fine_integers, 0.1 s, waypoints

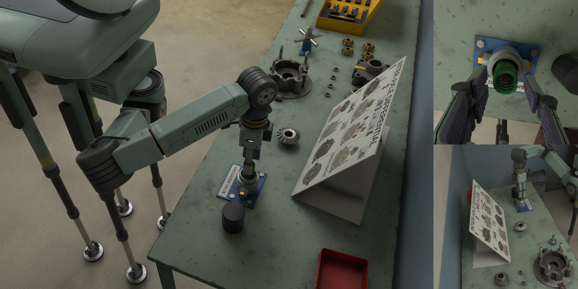R 583 -69 117, 0 0 -100, 16 -99 0, 45. Camera 747 -686 865, -26 63 -73, 92 39 0
58264,-6898,11720,31297,2598,31,4535

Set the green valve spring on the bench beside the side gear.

58268,-6935,10398,31280,2751,24,4538
